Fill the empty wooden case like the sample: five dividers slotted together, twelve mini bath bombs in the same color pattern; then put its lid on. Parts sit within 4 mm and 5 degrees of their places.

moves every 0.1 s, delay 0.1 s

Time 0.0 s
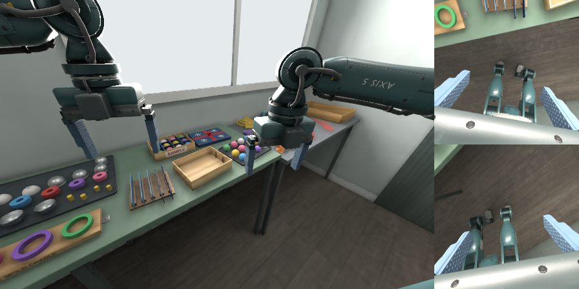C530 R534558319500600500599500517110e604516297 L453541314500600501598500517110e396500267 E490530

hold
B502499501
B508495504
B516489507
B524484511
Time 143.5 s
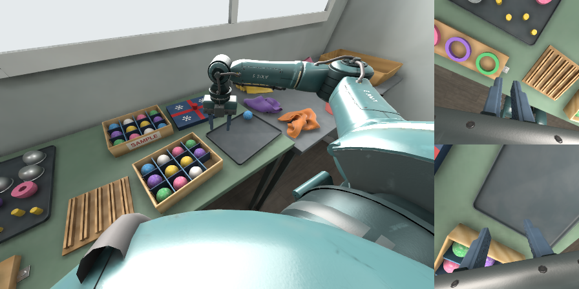C548 R507595361499600499600501492051e578539335 L376561259500600500566500575015e374527187 E471548

R541502547
R540503547
R539502546
R538502544
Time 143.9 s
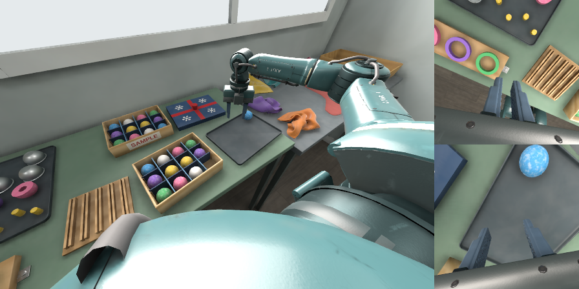C548 R525596381499600500600501492051e582540333 L376561259500600500566500575015e374527187 E471548

R535502541
R527501532
R518501522
R508500511
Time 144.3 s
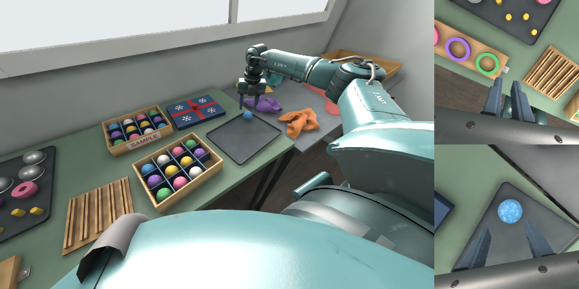C548 R537597396499600500600501492051e580540334 L376561259500600500566500575015e374527187 E471548

R502500504
hold
hold
R500517501
R501533503500500499500
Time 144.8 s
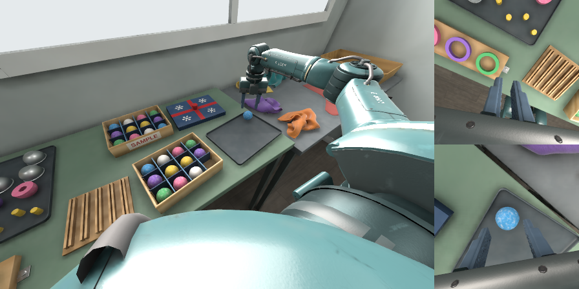C548 R537597397499600501600501492051e580541335 L376561259500600500566500575015e374527187 E471548

R501532502
R500519501
R500507500
hold
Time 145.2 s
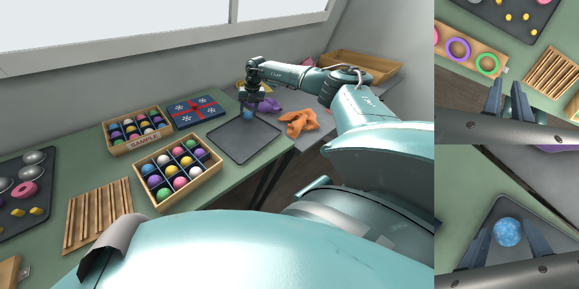C548 R538608397500600500600500492051e578545335 L376561259500600500566500575015e374527187 E471548

R500500500
R500500500500500500490
hold
hold
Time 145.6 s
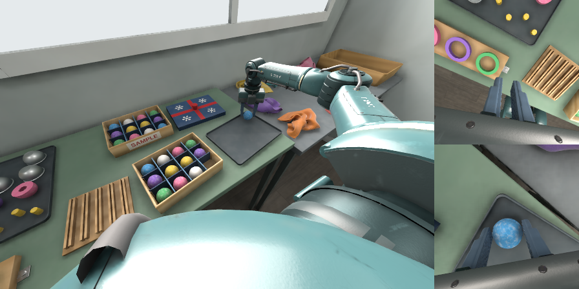C548 R538608397500600500600500492044e578545335 L376561259500600500566500575015e374527187 E471548

hold
hold
R500500500500500500497
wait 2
R500496500
R499491500
R499481500
R499473498
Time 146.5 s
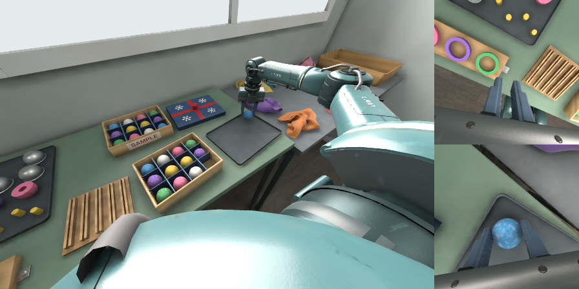C548 R538606397500600500600500492043e578543335 L376561259500600500566500575015e374527187 E471548

R494467490500494501500
R487466479499487501500e511485496
R479478467499479500500
R473492457500473500500
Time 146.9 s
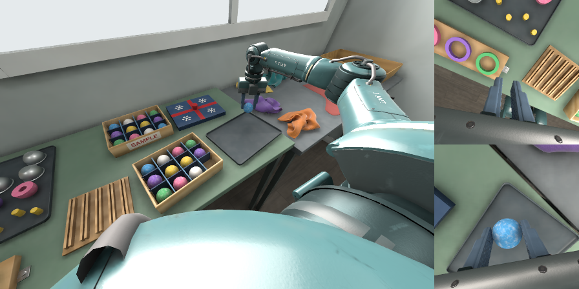C548 R534593391500600500600500505043e582538333 L376562259500600500566500575015e374527187 E471548

R470500452500470500500
R471500452499470500500
R470500451499470500500
R470500451499470500500
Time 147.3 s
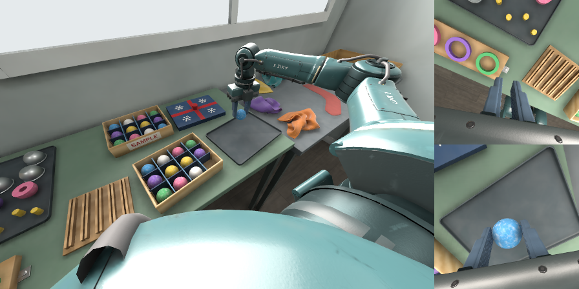C548 R522592371500600501588500547043e585539332 L376562259500600500566500575015e374527187 E471548

R470500451499470500500
R470500452499470500500e489497506 Le500501500
R469500451499470500500
R470500452499470500500
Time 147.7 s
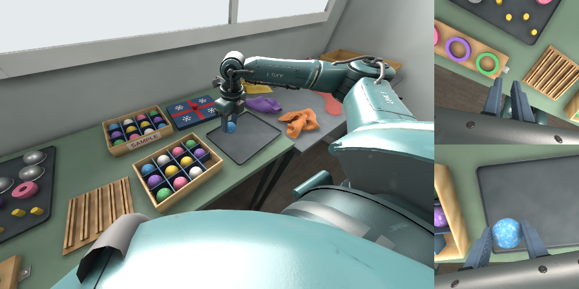C548 R507592347501600501555499584043e581538334 L376561259500600500566500575015e374527187 E471548

R470500452499470501500
R471500453499471501500
R475500460499476500500
R482500471500483500500
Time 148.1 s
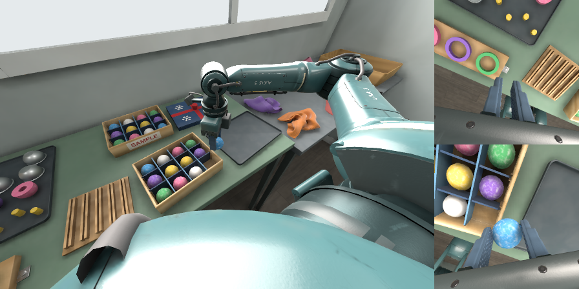C548 R496592328500600500516500599043e570539338 L376561259500600500566500575015e374527187 E471548

R491500485500491500500
hold
R500500500
hold
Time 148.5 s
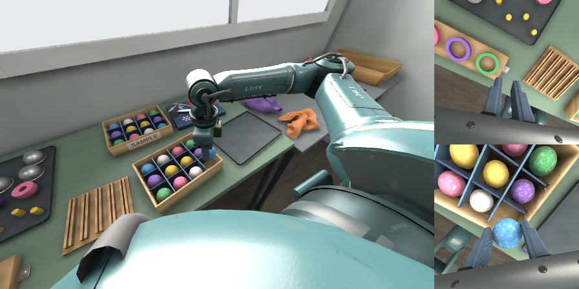C548 R493592324500600500508500600043e566539339 L376561259500600500566500575015e374527187 E471548

R500502500
R500513500
R500525500e500508500
R500525500
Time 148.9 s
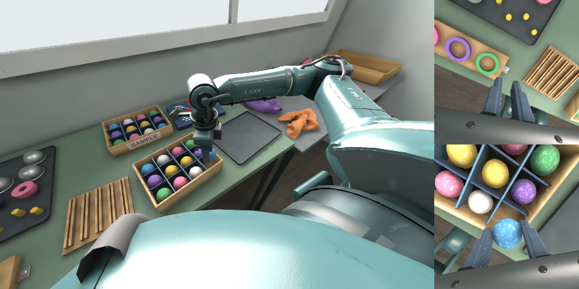C548 R493597324500600500509500600043e566541339 L376561259500600500566500575015e374527187 E471548

R500518500
R500509500
hold
hold
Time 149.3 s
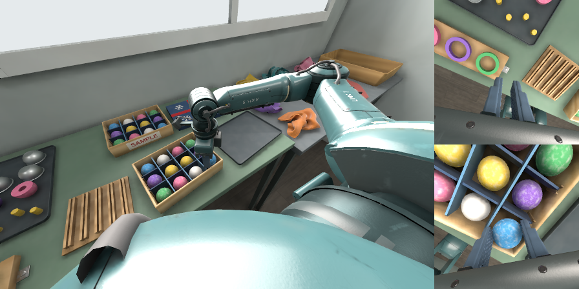C548 R493602324500600500508500600043e566542339 L376561259500600500566500575015e374527187 E471548

R500501500500500500504
hold
hold
hold
hold
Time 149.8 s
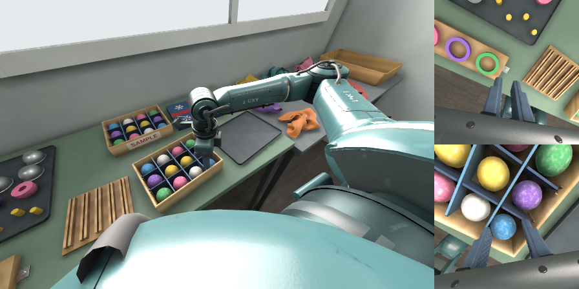C548 R493602324500600500509500600047e566542339 L376561259500600500566500575015e374527187 E471548

hold
hold
hold
hold
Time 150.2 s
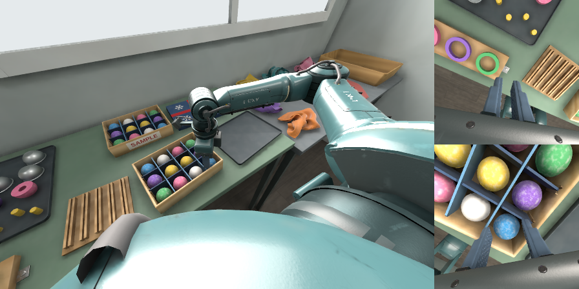C548 R493602324500600500509500600047e566542339 L376561259500600500566500575015e374527187 E471548

hold
hold
hold
hold
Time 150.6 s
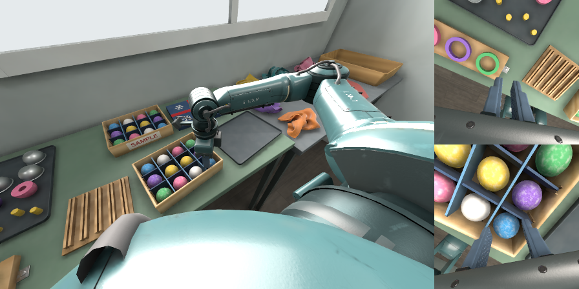C548 R493602324500600500509500600047e566542339 L376561259500600500566500575015e374527187 E471548

R500495500
R500488500
R500480500
R499476499500501500500
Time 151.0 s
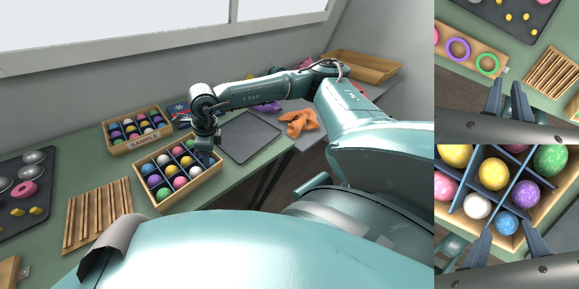C548 R493597324500600500508500600047e566540339 L376561259500600500566500575015e374527187 E471548

R493473497500507500500
R487474494500513500500
R481483491500519500500
R477493489500524500500
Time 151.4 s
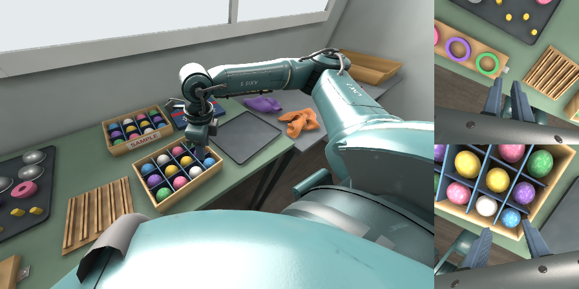C548 R488587322500600500526500597047e561536340 L376561259500600500566500575015e374527187 E471548

R475499488500526500500e471494503
R475500488500526500500
R475500488500526500500
R475500488500526501500
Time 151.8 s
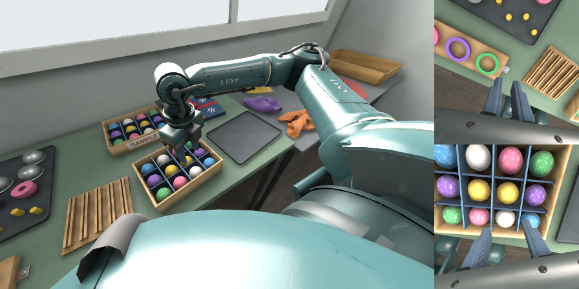C548 R478587316501600500560500580047e548534341 L376561259500600500566500575015e374527187 E471548

R477500489500524501500
R480500491500521500500
R488500495500512500500
hold
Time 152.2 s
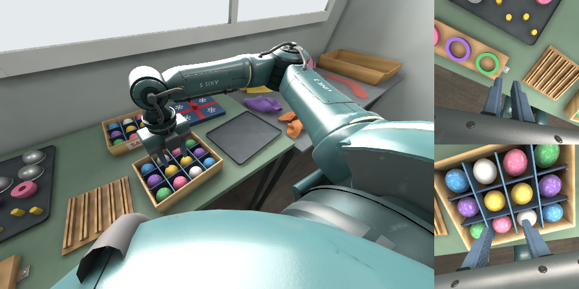C548 R470587313500600500580500559047e539534341 L376561259500600500566500575015e374527187 E471548

hold
R501500500500500500500
hold
hold
B500497504
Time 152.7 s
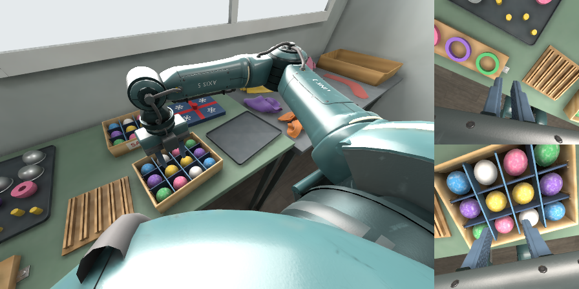C548 R470587313500600500581500559047e539534341 L376561259500600500566500575015e374527187 E471548

B501491512
B501485521
B501479529
B502475536
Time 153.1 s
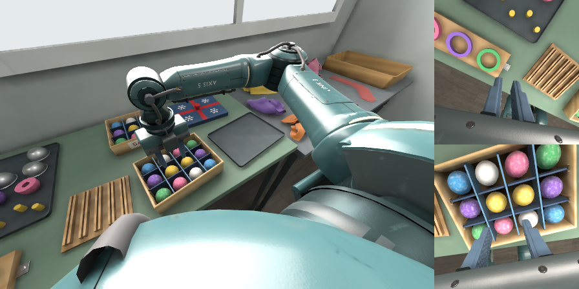C548 R470587313500600500581500559047e539534341 L376561259500600500566500575015e374527187 E471548

B502471542
B503467546
B503465549
B503465551
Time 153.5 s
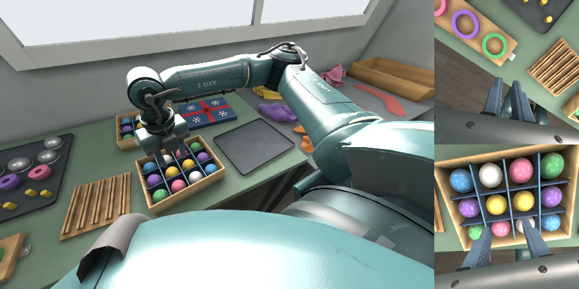C548 R470587313500600500581500559047e539534341 L376561259500600500566500575015e374527187 E471548

B503465551
B503465549
B503467546
B503471542
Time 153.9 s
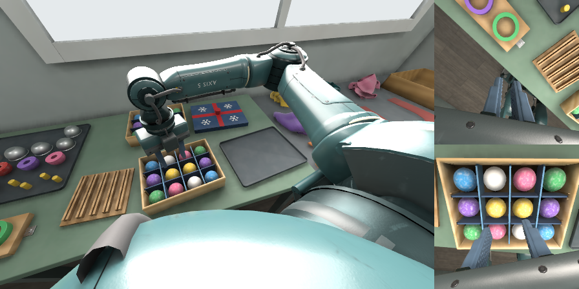C548 R470587313500600500581500559047e539534341 L376561259500600500566500575015e374527187 E471548

B502475537
B502480530
B501485522
B500491513
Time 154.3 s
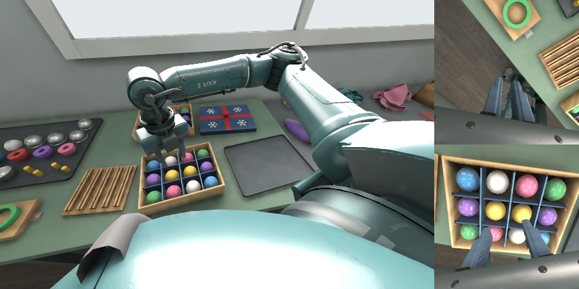C548 R470587313500600500581500559047e539534341 L376561259500600500566500575015e374527187 E471548

hold
hold
hold
hold
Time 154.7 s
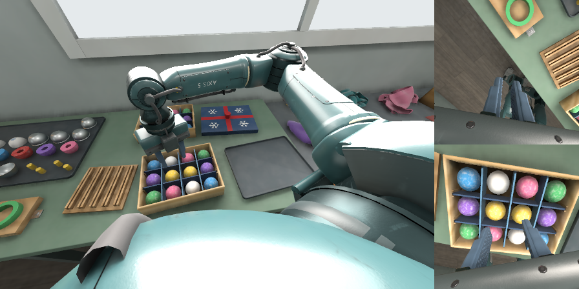C548 R470587313500600500581500559047e539534341 L376561259500600500566500575015e374527187 E471548

hold
hold
R501500502
R507501512500501500500
R514502525500502500500
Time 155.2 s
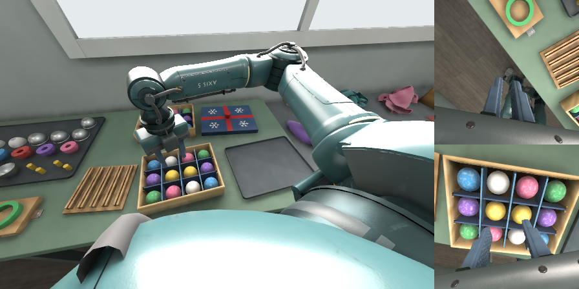C548 R471587315500600500581500559047e541534341 L376561259500600500566500575015e374527187 E471548

R522502539500502500500
R527503548500503500500
R530503553500504500500
R531503553500504500500
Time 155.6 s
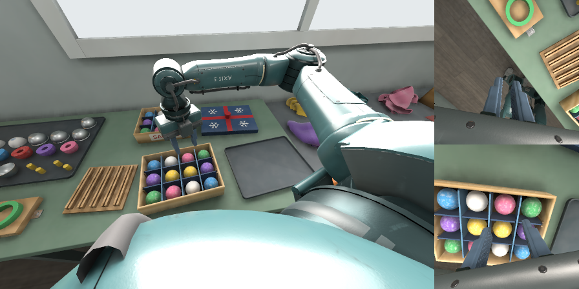C548 R480588331500600499583500556047e556536341 L376561259500600500566500575015e374527187 E471548

R531503554500504500500
R530503554500503499500
R530503553501503499500
R530503552501504500500
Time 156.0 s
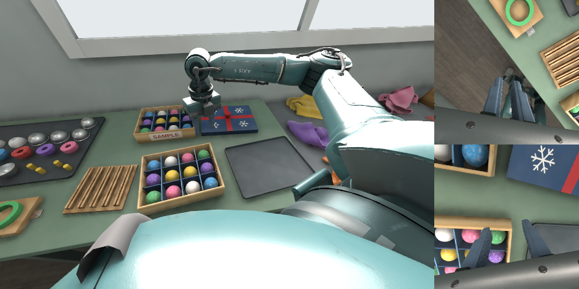C548 R493589354500600499586500551047e567537339 L376561259500600500566500575015e374527187 E471548

R530503553501504500500e511499497
R530503553500503500500e504499499
R529503552500503500500e501499499
R527503548501504500500
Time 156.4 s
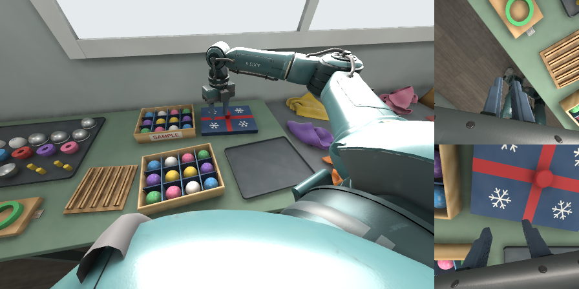C548 R507591379500600499589501546047e569537338 L376561259500600500566500575015e374527187 E471548

R522502539
R515501527501502499500
R507501513
R501500504500500500500
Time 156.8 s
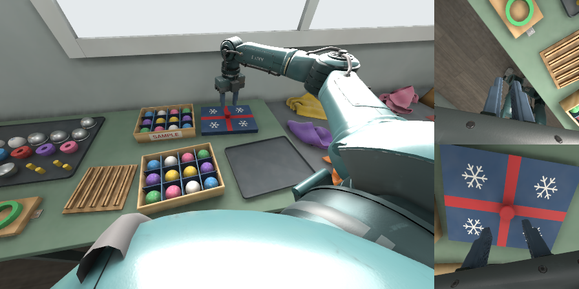C548 R514591392500600500590500543047e567537339 L376561259500600500566500575015e374527187 E471548

hold
hold
hold
hold
hold
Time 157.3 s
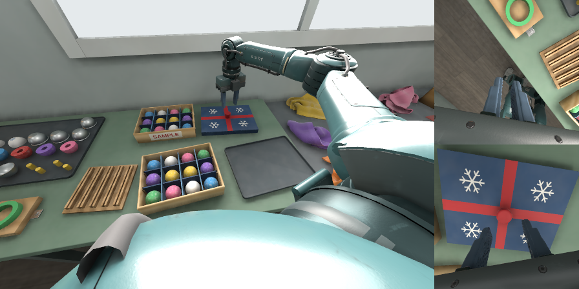C548 R514591392500600500590500543047e567537339 L376561259500600500566500575015e374527187 E471548

R499500500
hold
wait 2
R498512501501500500500
R497524502501500501500
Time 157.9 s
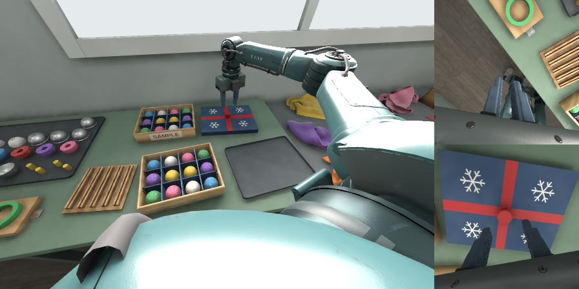C548 R514591392500600500590500543047e566538339 L376561259500600500566500575015e374527187 E471548

R497529501501500501500
R499526501
R499522500
R500518500
